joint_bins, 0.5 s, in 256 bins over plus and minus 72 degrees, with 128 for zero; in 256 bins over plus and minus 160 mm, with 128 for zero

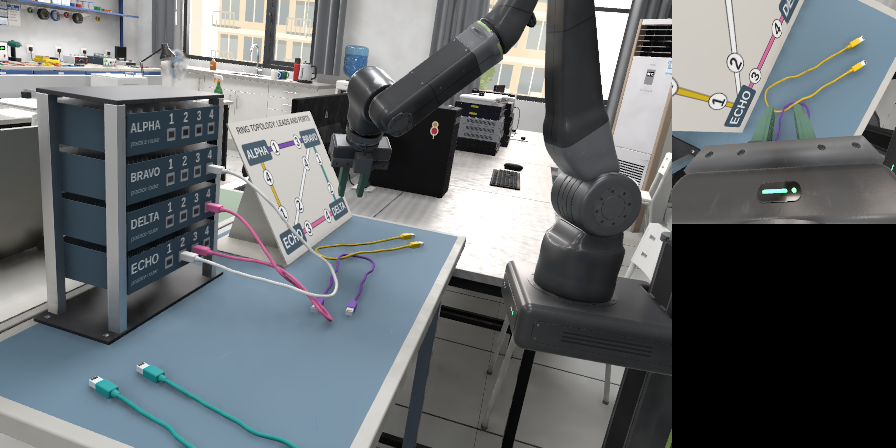R joints -17 30 102 -34 52 108, 517 -17 155, 14 -41 -90, -93 -36 2, 27. Torso joints 480. Camera 374 1061 414, 15 -94 -29, -98 -18 11

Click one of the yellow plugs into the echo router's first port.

150 139 135 126 131 163 64 128
